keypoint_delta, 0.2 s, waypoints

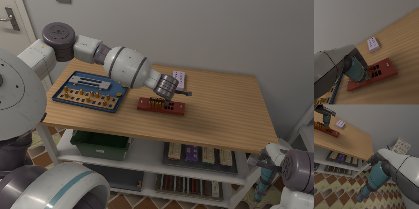R 355 594 328, 0 100 0, 43 0 90, 119, tips 21 -13 152, 30 130 154, 6 130 155. L 95 750 820, 1 99 13, -1 13 -99, 1, tips 22 -43 153, 24 -73 155, 9 -55 79. Base. Camera 831, 4 69 72, 100 -6 0

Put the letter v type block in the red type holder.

R500500500t500500500 L500511500499500504500501495t502485495i503517494m500500500 B500500500
